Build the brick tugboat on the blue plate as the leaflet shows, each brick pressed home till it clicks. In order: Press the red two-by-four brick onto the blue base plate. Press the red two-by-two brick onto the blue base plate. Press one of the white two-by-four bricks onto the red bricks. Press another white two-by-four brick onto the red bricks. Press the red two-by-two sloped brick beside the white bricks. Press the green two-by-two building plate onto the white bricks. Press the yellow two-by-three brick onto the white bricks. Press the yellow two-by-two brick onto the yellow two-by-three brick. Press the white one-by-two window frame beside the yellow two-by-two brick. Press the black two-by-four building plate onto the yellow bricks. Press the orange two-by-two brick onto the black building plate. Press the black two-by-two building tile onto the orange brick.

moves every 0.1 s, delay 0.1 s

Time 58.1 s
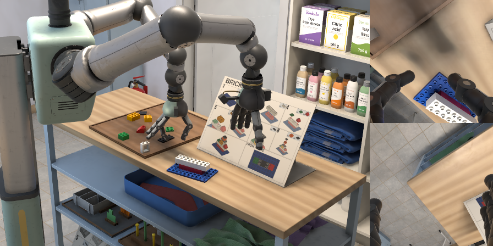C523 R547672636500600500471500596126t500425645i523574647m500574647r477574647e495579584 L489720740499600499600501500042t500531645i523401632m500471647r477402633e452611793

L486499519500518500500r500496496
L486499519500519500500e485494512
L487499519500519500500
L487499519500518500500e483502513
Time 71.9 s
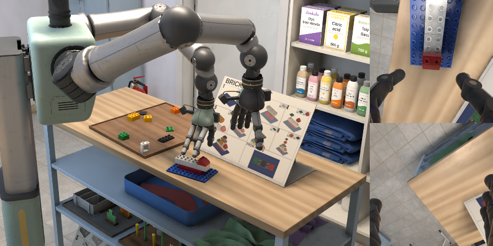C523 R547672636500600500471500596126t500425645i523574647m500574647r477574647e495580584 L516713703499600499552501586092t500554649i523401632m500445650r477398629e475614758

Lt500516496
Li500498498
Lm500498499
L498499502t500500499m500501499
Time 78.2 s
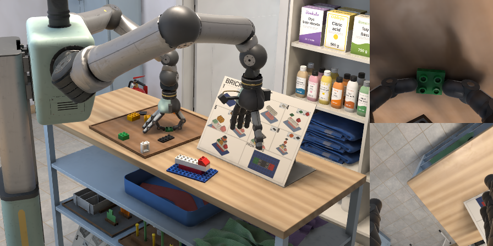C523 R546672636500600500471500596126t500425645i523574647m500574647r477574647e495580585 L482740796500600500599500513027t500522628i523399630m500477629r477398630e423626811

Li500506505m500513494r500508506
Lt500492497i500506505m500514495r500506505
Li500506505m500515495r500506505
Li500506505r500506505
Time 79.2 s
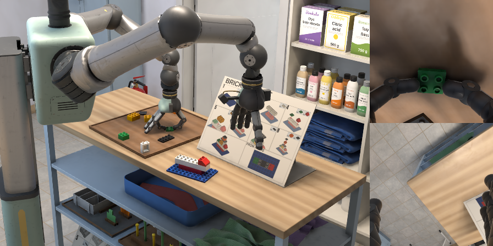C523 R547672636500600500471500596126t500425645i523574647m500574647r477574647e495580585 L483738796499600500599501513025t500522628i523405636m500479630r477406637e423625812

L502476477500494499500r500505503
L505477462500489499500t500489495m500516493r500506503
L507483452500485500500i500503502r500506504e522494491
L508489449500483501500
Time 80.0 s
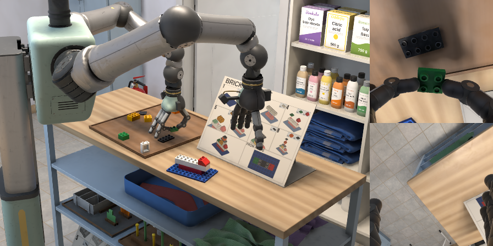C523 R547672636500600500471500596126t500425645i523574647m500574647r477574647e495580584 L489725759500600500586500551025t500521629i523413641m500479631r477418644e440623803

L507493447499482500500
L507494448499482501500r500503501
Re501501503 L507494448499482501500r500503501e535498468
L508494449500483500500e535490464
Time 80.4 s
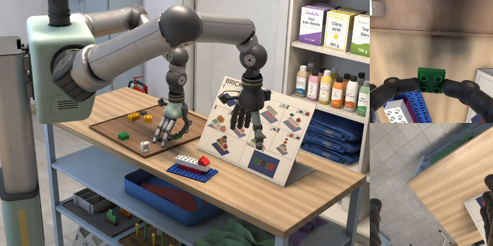C523 R547672636500600500471500596126t500425645i523574647m500574647r477574647e495579584 L492723739499600499571501570025t500521629i523413641m500479631r477421644e455622791

L507495454500484500500
L505497460499486500500
L503501471499490500500
L502505481500494500500
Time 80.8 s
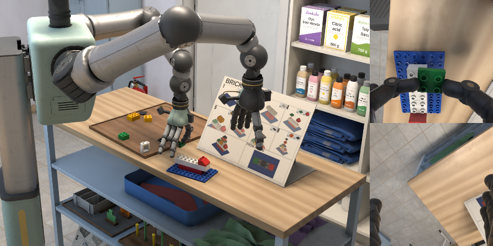C523 R547672636500600500471500596126t500425645i523574647m500574647r477574647e495579585 L495722720499600499554501584025t500521629i523413641m500479631r477422645e465623779

L500505491
hold
hold
L498499501
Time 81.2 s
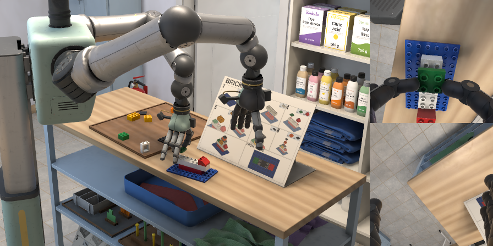C523 R547672636500600500471500596126t500425645i523574647m500574647r477574647e495579585 L496723716499600500551501586025t500521629i523413641m500479631r477422645e466624776

hold
hold
L499499501
L499499502
hold
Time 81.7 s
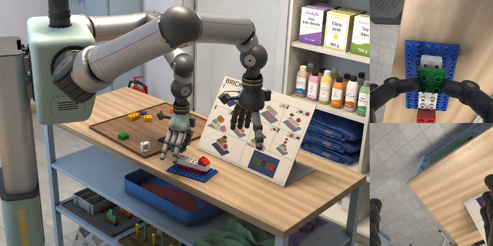C523 R547672636500600500471500596126t500425645i523574647m500574647r477574647e495579584 L496723716499600500551501586025t500521629i523413641m500479631r477422645e466624777

hold
hold
L499508500499501500500
L499515499
L499513499
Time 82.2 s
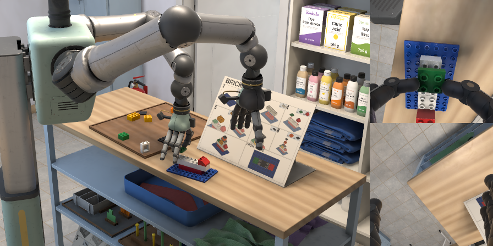C523 R547672636500600500471500596126t500425645i523574647m500574647r477574647e495579584 L496727716499600499552502586025t500521629i523413641m500479631r477422645e466626777

L499506499
L499504500
L499503500
hold
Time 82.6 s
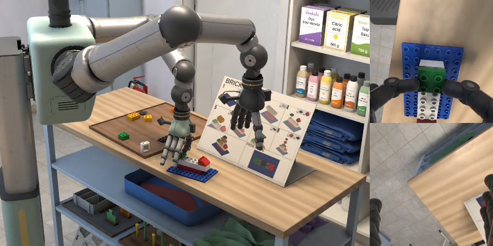C523 R547672636500600500471500596126t500425645i523574647m500574647r477574647e495579584 L496729716499600499552502586025t500521629i523413641m500479630r477422645e466628776

L498501500
L498501500500501500500
hold
hold
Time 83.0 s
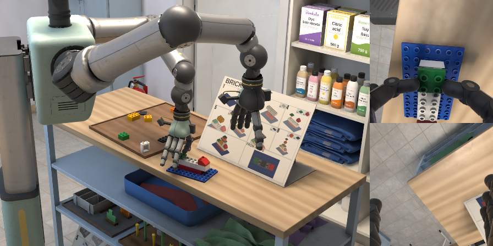C523 R547672636500600500471500596126t500425645i523574647m500574647r477574647e495579585 L496729716499600499552502585025t500521629i523413641m500479630r477422645e467628776

L498504501
L498508501
L498510501
L497510501
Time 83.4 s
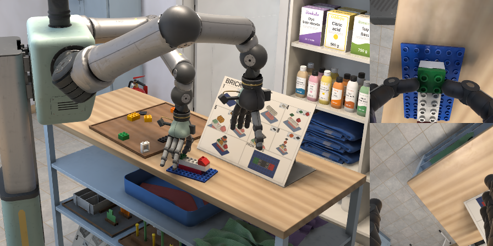C523 R546672636500600500471500596126t500425645i523574647m500574647r477574647e495579585 L496730716499600499552501585025t500521628i523413641m500478630r477422645e466629776

hold
hold
hold
L498505501t500495499m500509498
L498502501t500500501m500501500
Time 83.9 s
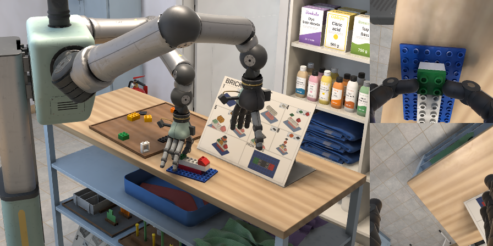C523 R547672636500600500471500596126t500425645i523574647m500574647r477574647e495579585 L496731716499600499552502585026t500522628i523413641m500478629r477422645e466629776

L498501501t500501500m500500501
L499500501t500501500m500499500
Lt500502500
L499499501t500502500m500498500
L498496501t500507501i500499499m500495500r500498499
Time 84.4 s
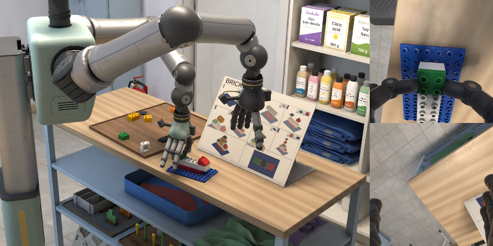C523 R547672636500600500471500596126t500425645i523574647m500574647r477574647e495579585 L496731716499600499552502585029t500524628i523413641m500477629r477422645e467629776

L498492502t500507501i500492494m500493502r500488494e500493501
L495488509500498500500r500483491e496490507
L489486519500496500500i500490492m500498501r500484490
L483489533500491499500i500491493r500488491
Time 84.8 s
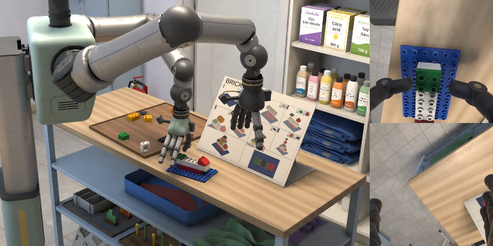C523 R547672636500600500471500596126t500425645i523574647m500574647r477574647e495579584 L494726720499600499550501587041t500530629i523406636m500471630r477406637e464625780

L478494543500486500500i500492494r500492493
L477496547500484500500r500491492
L476498547500484500500
L476500546500484500500r500493494e462496532
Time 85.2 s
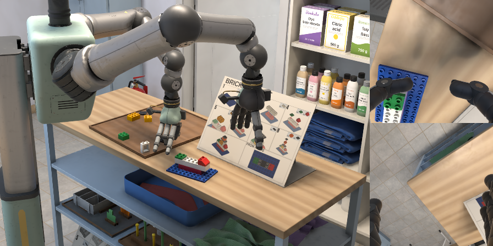C523 R547672636500600500471500596126t500425645i523574647m500574647r477574647e495579584 L485725740500600499529501596042t500531629i523398630m500471630r477401632e448624797

L477500545500484500500i500499499r500496496
L477499546500484500500r500496497
L476498546501485501500r500499499
L476499546501485501500
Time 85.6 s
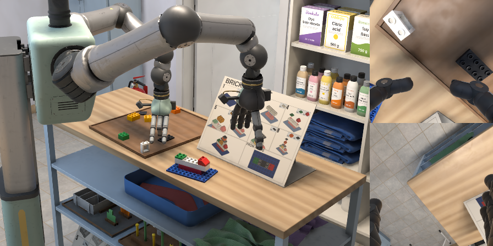C523 R546672636500600500471500596126t500425645i523574647m500574647r477574647e495579584 L473724762500600499503501600042t500531629i523399630m500471630r477397629e429623809

L476499547500484500500
L477499547500484500500
L477499546501484500500
L477499545501484500500
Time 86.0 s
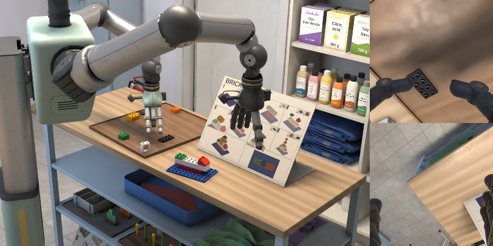C523 R546672636500600500471500596126t500425645i523574647m500574647r477574647e495579585 L464724780500600499481501598042t500531629i523399630m500471630r477399630e407624816

L477499546501484500500e460498505
L477499546501484500500
L477499545501484500500
L476499547501484501500
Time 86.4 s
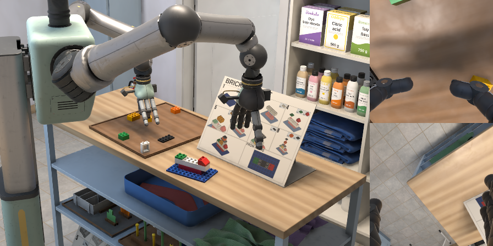C523 R546672636500600500471500596126t500425645i523574647m500574647r477574647e495579585 L454724801501600500457501590042t500531629i523399630m500471630r477399630e388624817

L478499545500485500500
L478501544500485500500
L480503540501486500500
L485506529501490500500
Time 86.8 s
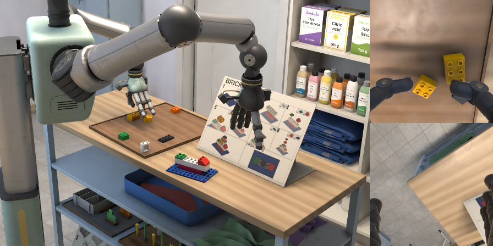C523 R546672636500600500471500596126t500425645i523574647m500574647r477574647e495579585 L444725822501600499437501578042t500531629i523399630m500471630r477399631e377625816

L490508517501494500500
L495505508
hold
Lr500498498
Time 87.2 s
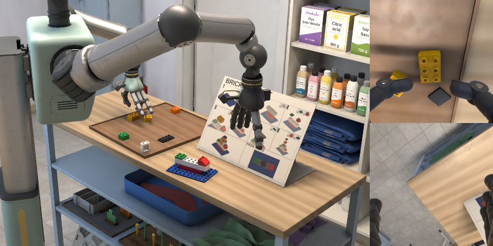C523 R547672636500600500471500596126t500425645i523574647m500574647r477574647e495579585 L442728825500600500434500575042t500531629i523399630m500471630r477399630e376625815

L499499498
hold
hold
L499499498
L500499497
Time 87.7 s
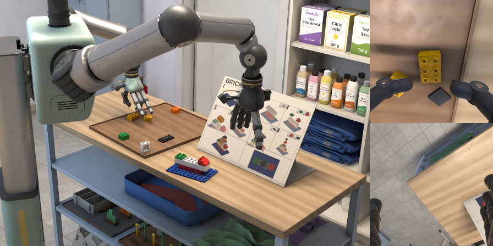C523 R546672636500600500471500596126t500425645i523574647m500574647r477574647e495579585 L442728825500600500434500575042t500531629i523399630m500471630r477399631e376625815

hold
hold
hold
L499507500500499500500
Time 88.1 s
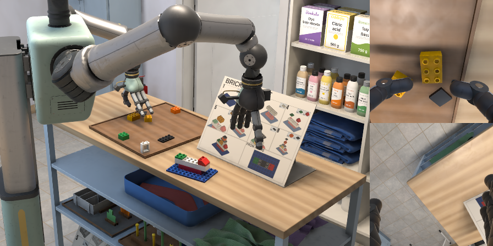C523 R546672636500600500471500596126t500425645i523574647m500574647r477574647e495579585 L442728824500600500434500575042t500531629i523399630m500471630r477399631e376625815

L499515500
L499518500
L500517500
L499514499
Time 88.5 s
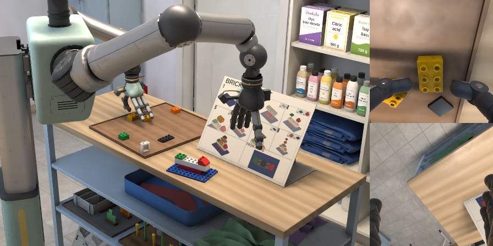C523 R546672636500600500471500596126t500425645i523574647m500574647r477574647e495579585 L442735825500600500434500575042t500531629i523399630m500471630r477399631e379626816

L499509498t500497500m500501500r500498498
L499505498t500494500m500505500
L499502499t500491500m500508500
Lt500490500m500511500r500498498
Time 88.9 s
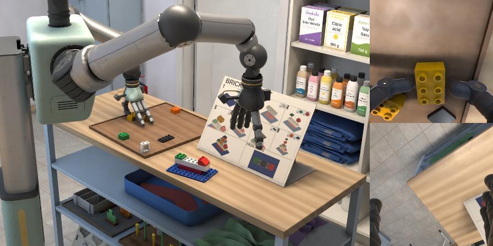C523 R546672636500600500471500596126t500425645i523574647m500574647r477574647e495579585 L442738825500600500434500575033t500526629i523399630m500475630r477400631e380627816

L500499499t500500499i500499499m500502499
Lt500497498i500501501m500507497r500501500
Lt500493495i500504503m500514492r500503502
L500497498t500489495i500507506m500517491r500505504
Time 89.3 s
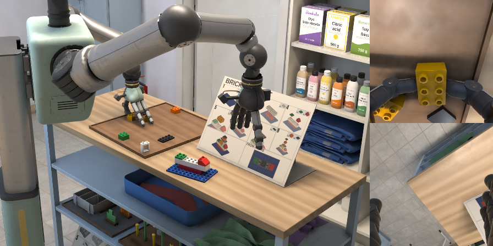C523 R546672636500600500471500596126t500425645i523574647m500574647r477574647e495579585 L442739825500600500434500575027t500524628i523400632m500479629r477403634e380627816

L501487495t500490495i500507505r500505504
L505477489500501500500t500488495i500506505m500519491r500504503
L512476475500506500500i500506504
L519480461500512500500t500488495i500503502r500502501
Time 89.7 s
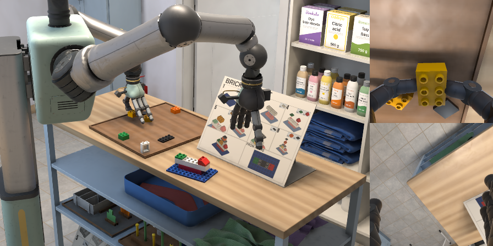C523 R546672636500600500471500596126t500425645i523574647m500574647r477574647e495579585 L446730817501600500438501579026t500523628i523411640m500479630r477409639e379626816

L524486454500516501500e527496504
L525492454500517501500e535495504
L524495454500516500500r500504502e537496502
L523495453500516500500
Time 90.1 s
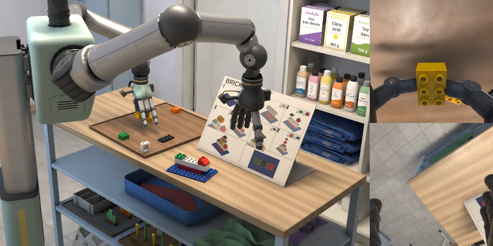C523 R547672636499600500471500596126t500425645i523574647m500574647r477574647e495580585 L456727800500600500457500590026t500523628i523413642m500479630r477412640e392624817

L523494453500517500500t500488494r500505503
L523495453499516500500r500505503
L524495453499516500500
L524495453499516500500e550497490
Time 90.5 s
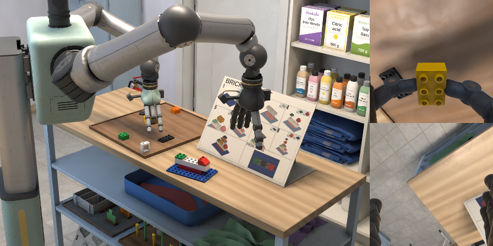C523 R546672636500600500471500596126t500425645i523574647m500574647r477574647e495579585 L467725780500600500481500598026t500523628i523413642m500479630r477417643e411624815

L524495453500517500500e551495485
L524495453500517500500e551497481
L524495452499517500500e549499478
L524495454499516500500e546499476
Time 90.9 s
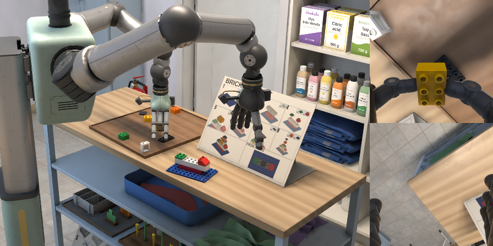C523 R547672636500600500471500596126t500425645i523574647m500574647r477574647e495579585 L478724760499600500506500600026t500523628i523413642m500479630r477418644e432622807

L523495455500516499500e544498473
L524494453500516499500e544499469
L523494454500516500500e542497465
L524495454500516500500
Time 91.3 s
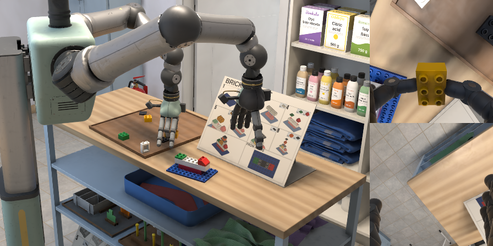C523 R547672636500600500471500596126t500425645i523574647m500574647r477574647e495579585 L490721737499600501533500594026t500523628i523413642m500479630r477418644e451621794

L524495454500516499500
L524495454499517499500
L522497457499516500500
L520499461500514500500e526493458
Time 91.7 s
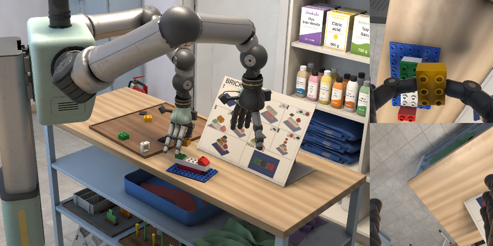C523 R547672636500600500471500596126t500425645i523574647m500574647r477574647e495580585 L500720720499600500553500585026t500523628i523413642m500479630r477418644e466621778

L515503469500510500500e520489464
L509505481500506499500e512494476
L503504492500503499500e505501490
hold
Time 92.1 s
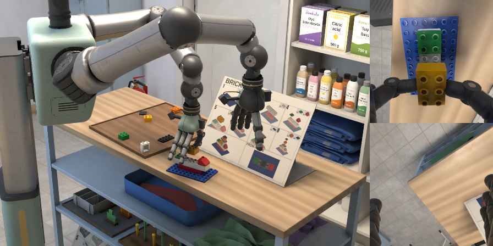C523 R547672636500600500471500596126t500425645i523574647m500574647r477574647e495579585 L505722710500600501562500579026t500523628i523413642m500479630r477418644e472618766

L498500501
hold
hold
hold
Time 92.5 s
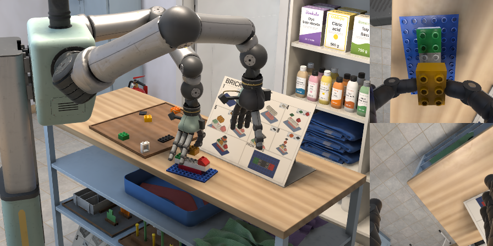C523 R547672636500600500471500596126t500425645i523574647m500574647r477574647e495580585 L505722710500600501562500579026t500523628i523413642m500479630r477418644e472618767

L499500501
L498500502
hold
hold
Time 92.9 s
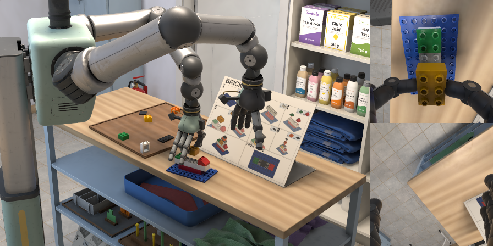C523 R547672636500600500471500596126t500425645i523574647m500574647r477574647e495580585 L505722710500600501562500579026t500523628i523413642m500479630r477418644e471618767

hold
hold
L498508500500499500500
L498516500500497500500
L498514500
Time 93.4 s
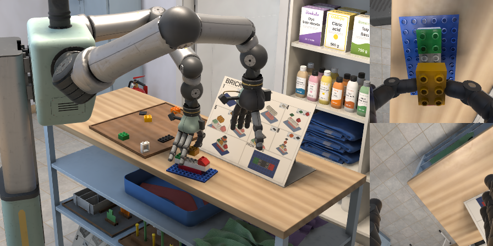C523 R547672636500600500471500596126t500425645i523574647m500574647r477574647e495580585 L505726710500600501560500580026t500523628i523413641m500479630r477418644e472621766

L498508501499499499500
L497504501
L497501502
L498501502
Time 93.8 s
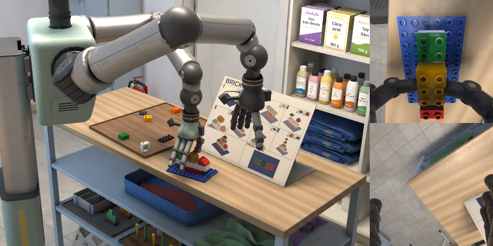C523 R547672636500600500471500596126t500425645i523574647m500574647r477574647e495580585 L504728710500600500559500581026t500523628i523413641m500479630r477418644e472622767

hold
L499501500
hold
hold
L498504501
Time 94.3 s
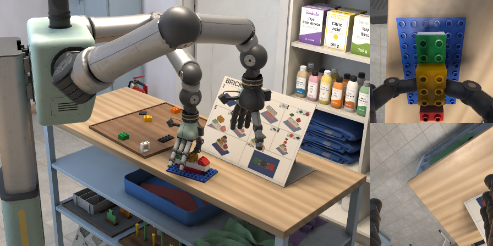C523 R547672636500600500471500596126t500425645i523574647m500574647r477574647e495580585 L504729711500600500559500581026t500523628i523413641m500479630r477418644e472623767

L498507501
L498510501
L497512501
L497511501
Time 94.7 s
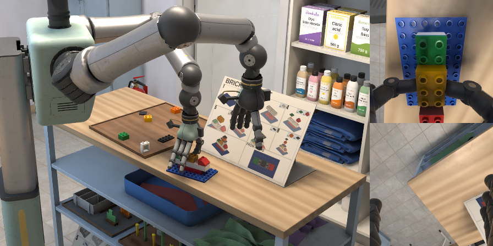C523 R546672636500600500471500596126t500425645i523574647m500574647r477574647e495580585 L504730711501600500559500581027t500523627i523413641m500479628r477418644e472624767

L497511501
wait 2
L498507501t500491498i500499499m500515495
L498503501t500497499i500499500m500506499
L498502501t500501500m500501500
